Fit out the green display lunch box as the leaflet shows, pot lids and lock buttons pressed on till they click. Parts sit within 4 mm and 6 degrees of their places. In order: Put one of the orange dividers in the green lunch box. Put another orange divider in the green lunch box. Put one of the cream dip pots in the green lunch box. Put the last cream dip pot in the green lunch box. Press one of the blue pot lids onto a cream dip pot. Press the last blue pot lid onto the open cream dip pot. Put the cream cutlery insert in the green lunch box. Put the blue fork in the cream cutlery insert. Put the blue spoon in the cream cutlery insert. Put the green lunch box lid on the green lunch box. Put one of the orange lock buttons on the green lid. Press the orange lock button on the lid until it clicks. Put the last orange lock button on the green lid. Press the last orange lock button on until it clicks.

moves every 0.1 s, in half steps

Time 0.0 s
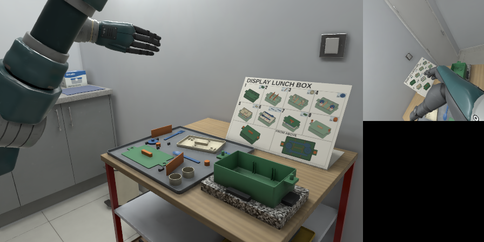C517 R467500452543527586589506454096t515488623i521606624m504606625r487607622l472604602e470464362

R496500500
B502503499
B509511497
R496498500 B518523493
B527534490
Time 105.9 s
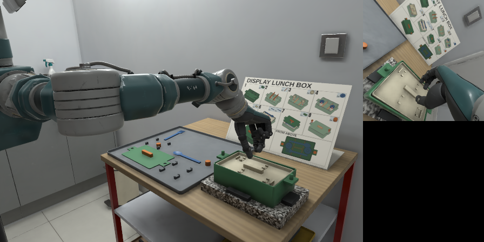C517 R544577412520596482571499570032t515519626i523577628m506555617r490540566l479539560e461522344

Rt500465498i494533497m500483456
Rt501474496i494522495m501493468
Ri494510497
Rm500500495
Rm500501496
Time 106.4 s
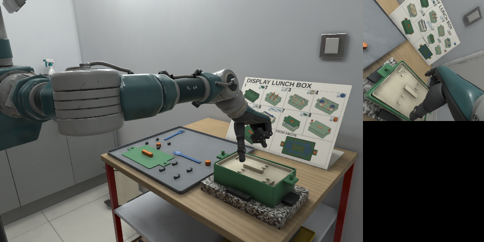C517 R544577412520596482571499570071t515488623i515605624m506543577r490540566l479539560e461522344

R496498502t500502501i500494502
R491498516500504502500t500508501i500488501
R480500535502510502500t500511501i500484498m500500499
R465502564502520504500t500513501
R452502584504528504500i500491489
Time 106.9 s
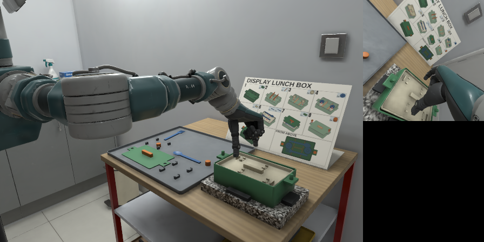C517 R540577421516597481578499563050t516501626i515588622m506544574r490540566l479539560e463524347

R447500599504532504500i501489484
R445502599504534504500t499501497i501489486
R445502601504534504500t500505494i502490493
R445502599506534502500t500510486i501490498
R445500599506534502500t501511483i501493500e550548594
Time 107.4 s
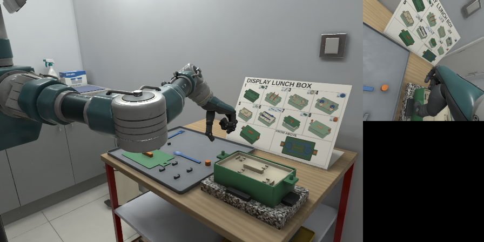C517 R526578446508598483593499537031t516511616i517570608m506544574r490540566l479539560e476536363

R443500599506534502500t500510487i500495500
R443500599504532502500t501509493i501496500
R443502597504532502500t501510498i500497500
R445502597506534502500t500506499i500497499
R445502597506534502500t501509497i502489495m500500498r500500498l500500498
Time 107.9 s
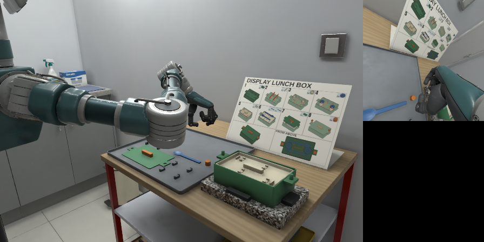C517 R513578472502599487600499508015t517525606i518565607m506544574r490540566l479539560e486547391

R445502597506534502500t500499500i500500501m500500501r499500500l501500500e506518624
R443502597506532500500t501502501i500502502m500500501r500500501e502494618
R443502599506532500500t500503500i499500500m500500501r500500501e499460612
R445502597506532500500t500502500i499502500e493442612
R445498597506534498500t500501500e485436609
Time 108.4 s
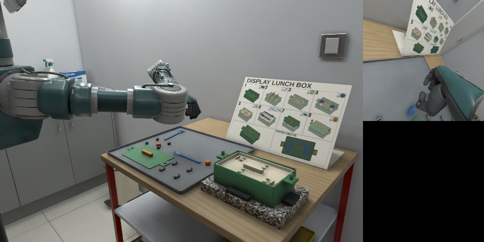C517 R499579497498600491598500480009t517529606i518563607m506543574r490540566l479539560e486542422

R444500595506534498500e473444613
R444504595506534498500e461460614
R446514591506532500500e455474604
R450538582506528500500e451484596
R457560572506524498500e450490584
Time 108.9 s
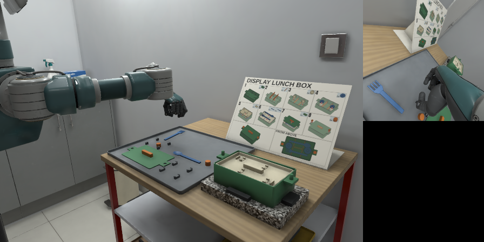C517 R486585520498600496588500453011t517528606i517565608m506543574r490540566l479539560e477533449

R463572564506522498500e448496579
R465578556504520498500e443522573
R472564545504514498500e451530558
R479544529502510498500e464526536
R491520512e481514517
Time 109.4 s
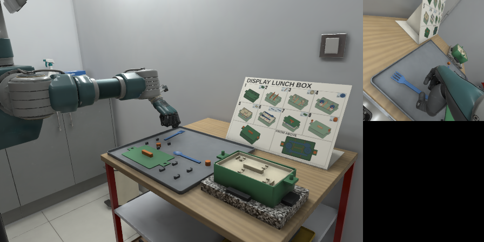C517 R480600532500600499581500441011t517528606i517565608m506543574r490540566l479539560e465536465

Re492510506
R498498500
hold
R498500500
R502506504
R508516508
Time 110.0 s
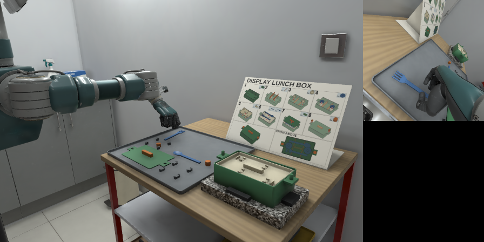C517 R480601533500600499581500442011t517528606i517565608m506543574r490540566l479539560e464537466

R517530513
R521538515
R517538511
R506532506502500498500
R500522502
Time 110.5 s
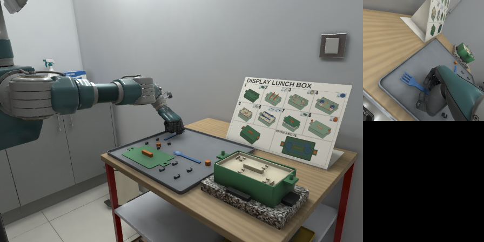C517 R485610536500600499581500441011t517528606i517565608m506543574r490540566l479539560e459543470

R498512500
R498506498
hold
hold
Rt500503500i500498501
Rt500505500i500496501
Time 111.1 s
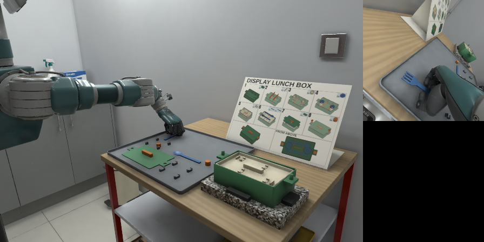C517 R485611536500600500581500441010t517529606i518565607m506543574r490540566l479539560e459544470

hold
Ri500496500
Rt500502500i500496500
R494502500i500496500
Rt500502500i500496501
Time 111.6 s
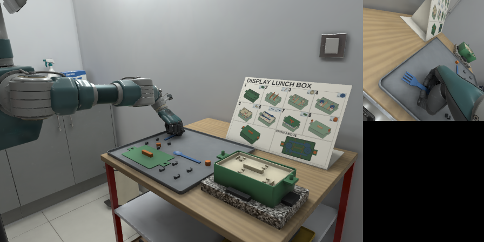C517 R485611536500600500581500441002t517534606i518560607m506543574r490540566l479539560e459544470

Ri500498501
Rt500500499i500499499
Rt501502498i501498498m500500497r500500497l500500497
hold
Rt500503499i500497500m500500497r500500497
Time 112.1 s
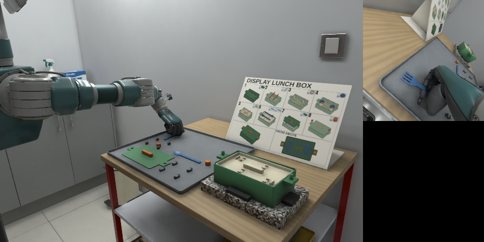C517 R485611536500600500581500441001t518535605i519558606m506543571r490540563l479539557e459544470

Ri500497500m500500497r500500497l500500498
Rm500500497r500500497l501500498
Rm500500497l501501498
Rm500500497r500501497l500501498
R496498498m500500497l500501498
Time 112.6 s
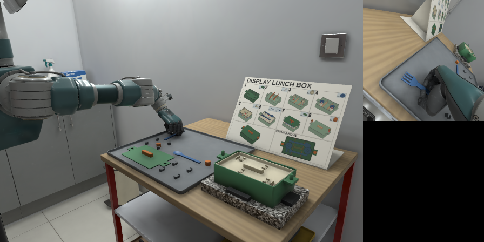C517 R485611536500600500581500441001t517535606i518558607m506544567r490540559l479540554e459544470

R496494498
R496486498
R498474498t501504499i501496499m500501499r499501499l500501499
R500454492500498500500
R503434486500496500500e523458485
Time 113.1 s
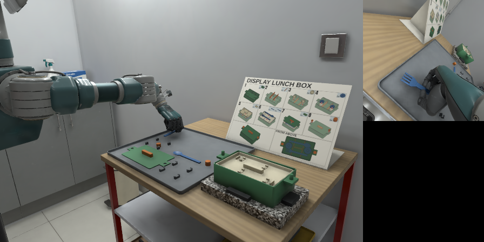C517 R485605535500600499582500442001t518535606i519558608m506544565r490541558l478541552e461541469

R507410480500494500500
R507396474500494500500
R508398466500490502500
R514410455500486502500e540430448
R525442435502480500500e552440421
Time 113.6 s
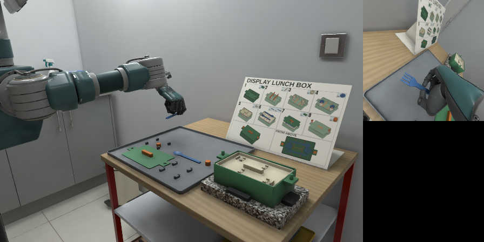C517 R488581527500600500587500450001t518535606i519558608m506544565r490541558l478542552e471526458

R534470412502474500500e561460399
R539494398502470500500
R543496394502468500500
R541500394500468500500
R541498394500468502500
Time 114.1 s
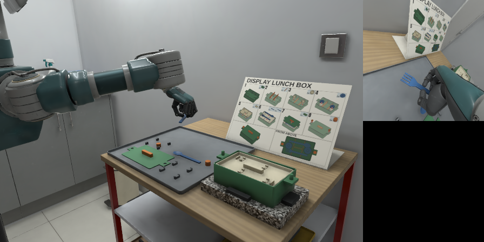C517 R499580501500600502597501475001t518535606i519558608m506544565r490541558l478542552e485520427

R539500394502468502500e521500361
R541500394502468500500e511512355
R541498394502468500500
R543500394502468500500
R543498394502466502500
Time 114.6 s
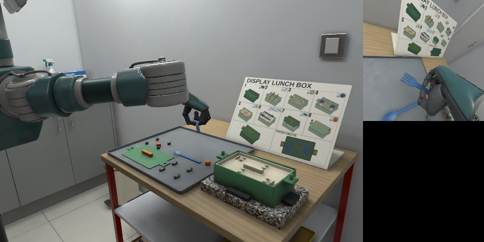C517 R510580473498600504600502503001t518535606i519558608m506544565r490541558l478542552e486524391

R541498392502466502500
R541498392502468500500
R541500394502468500500
R543500394500468500500
R543498394500468502500
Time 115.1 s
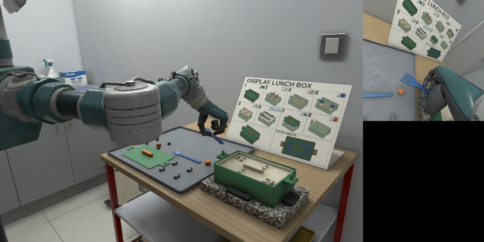C517 R521580446496600504595503532001t518535606i519558608m506544565r490541558l478542552e474531359

R543498394502466502500
R541498394502466500500
R541500392502466500500e447522446
R541502394500468500500i501496497r500501499e458522460
R541510400500470502500e469522473
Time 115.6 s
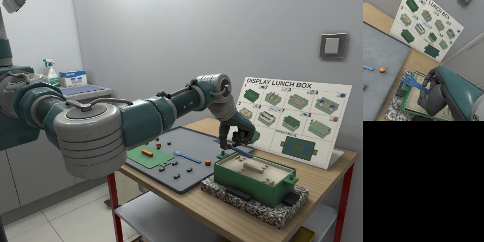C517 R532580419493600504582503557001t518535606i519558608m506544565r490542557l478542552e460537343

R536522410500472502500e479514483
R525528435500478500500
R514528459500486498500
R505516484
R500506494498498500500
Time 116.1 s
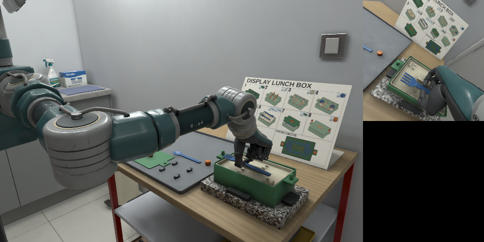C517 R538586407492600504573504568001t518535606i519558608m506544565r490542557l478541552e457539341

hold
hold
R498502500504500504500
R498504500508500506500
R500510500510500510500
